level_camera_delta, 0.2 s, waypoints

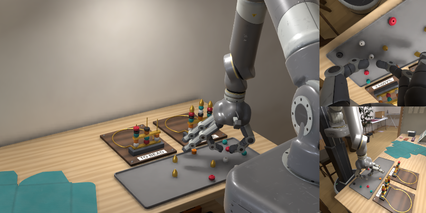R 225 738 1279, -5 100 0, -100 -5 3, 17, tips 0 -21 158, 30 124 157, 0 19 160, -30 124 157. Camera 782, 1 42 91, 100 -3 0

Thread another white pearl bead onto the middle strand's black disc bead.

R502505500500500500500t500500500i500500500m500500500r500500500
